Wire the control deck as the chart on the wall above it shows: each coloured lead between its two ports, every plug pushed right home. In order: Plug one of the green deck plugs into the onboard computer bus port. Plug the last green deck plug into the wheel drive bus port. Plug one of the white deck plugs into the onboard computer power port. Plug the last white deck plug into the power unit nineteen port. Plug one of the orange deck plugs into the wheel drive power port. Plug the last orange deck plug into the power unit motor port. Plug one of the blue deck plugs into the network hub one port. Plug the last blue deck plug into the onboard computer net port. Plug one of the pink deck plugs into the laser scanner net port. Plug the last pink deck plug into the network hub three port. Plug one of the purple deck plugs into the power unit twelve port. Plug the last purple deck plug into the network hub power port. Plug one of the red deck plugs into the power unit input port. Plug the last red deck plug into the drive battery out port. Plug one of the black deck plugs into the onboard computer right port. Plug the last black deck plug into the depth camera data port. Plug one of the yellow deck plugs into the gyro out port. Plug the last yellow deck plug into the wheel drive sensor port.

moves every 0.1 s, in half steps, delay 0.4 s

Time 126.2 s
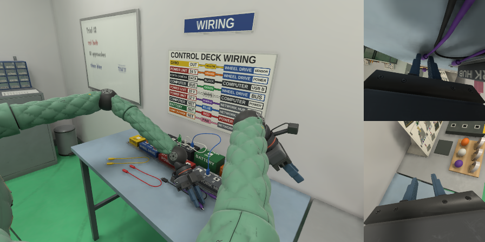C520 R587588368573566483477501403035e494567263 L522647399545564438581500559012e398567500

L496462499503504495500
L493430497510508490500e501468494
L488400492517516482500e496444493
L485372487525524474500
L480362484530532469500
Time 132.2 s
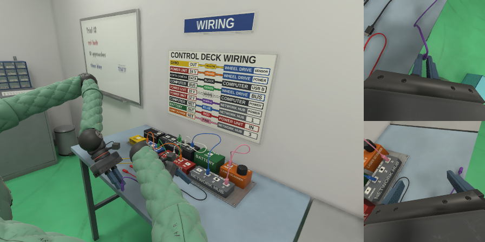C520 R507625390576563485481500402109e500578278 L444630403558576471454500411012e361551528

hold
L498498500
hold
hold
hold
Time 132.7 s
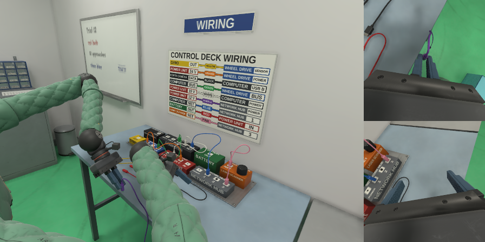C520 R507625390576563485481500402109e500578278 L444630403558576471454500411012e361551528

hold
hold
hold
hold
hold
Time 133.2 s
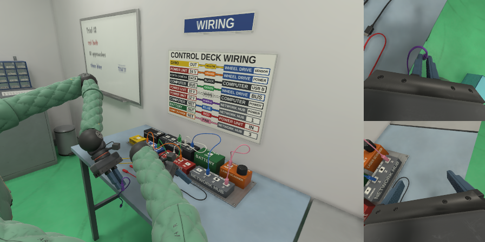C520 R507625390576563485481500402109e500578278 L444630403558576471454500411012e361551528

hold
hold
hold
hold
hold
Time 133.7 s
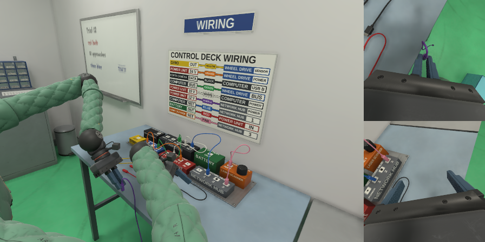C520 R507625390576563485481500402109e500578278 L444630403558576471454500411012e361551528

hold
hold
hold
hold
hold
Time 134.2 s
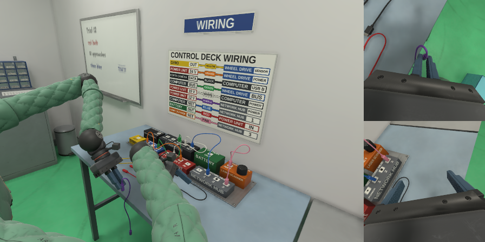C520 R507625390576563485481500402109e500578278 L444630403558576471454500411012e361551528

hold
hold
hold
hold
hold
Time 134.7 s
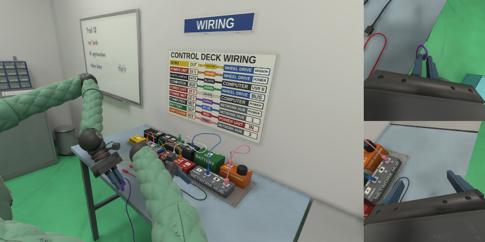C520 R507625390576563485481500402109e500578278 L444630403558576471454500411012e361551528

hold
hold
hold
hold
hold
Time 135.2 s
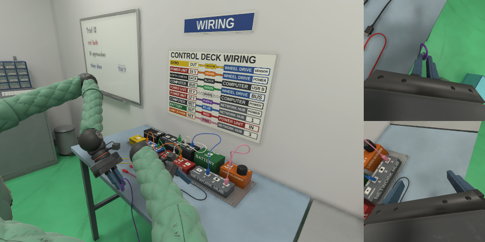C520 R507625390576563485481500402109e500578278 L444630403558576471454500411012e361551528

hold
hold
hold
hold
hold
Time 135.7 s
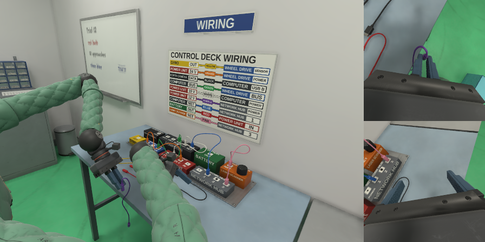C520 R507625390576563485481500402109e500578278 L444630403558576471454500411012e361551528

hold
hold
hold
hold
hold
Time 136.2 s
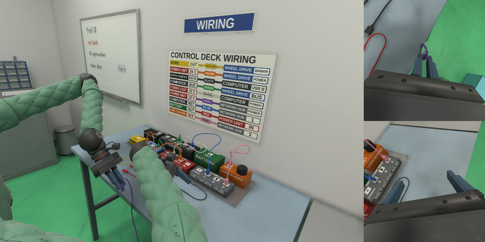C520 R507625390576563485481500402109e500578278 L444630403558576471454500411012e361551528

hold
hold
hold
hold
hold
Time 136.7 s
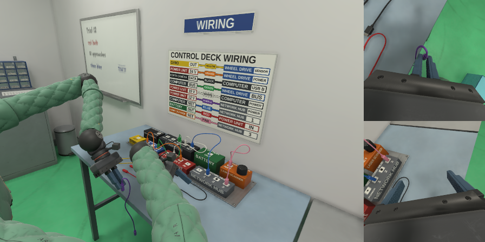C520 R507625390576563485481500402109e500578278 L444630403558576471454500411012e361551528

hold
hold
hold
hold
hold
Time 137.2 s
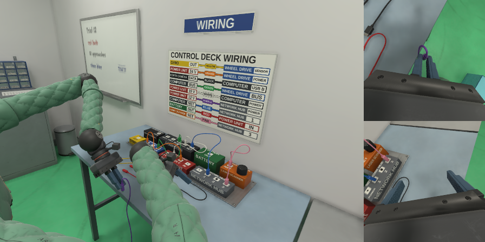C520 R507625390576563485481500402109e500578278 L444630403558576471454500411012e361551528

hold
hold
hold
hold
hold
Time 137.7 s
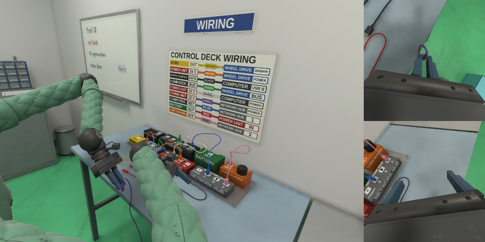C520 R507625390576563485481500402109e500578278 L444630403558576471454500411012e361551528

hold
hold
hold
hold
hold
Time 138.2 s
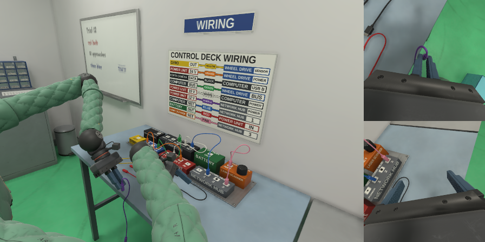C520 R507625390576563485481500402109e500578278 L444630403558576471454500411012e361551528

hold
hold
hold
hold
hold
